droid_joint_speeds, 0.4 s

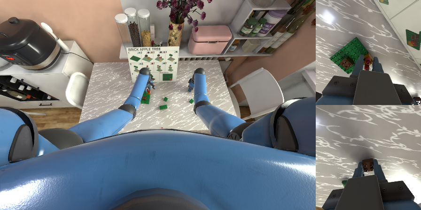R joints 12 28 55 0 -83 -60, 582 -322 19, 0 0 -100, 74 -67 0, 31. L joints -16 27 61 0 -88 53, 576 73 44, 0 0 -100, 59 -81 0, 29. Torso joints 726. Base. Camera 88 -2 857, 38 -1 -92, -3 -100 0

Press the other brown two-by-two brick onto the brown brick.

[-0.03, -0.07, 0.36, 0.00, -0.28, 0.02, 1.00, 0.03, -0.09, 0.36, 0.00, -0.26, -0.05, 0.70, 0.000, 0.000, 0.000, 0.000]
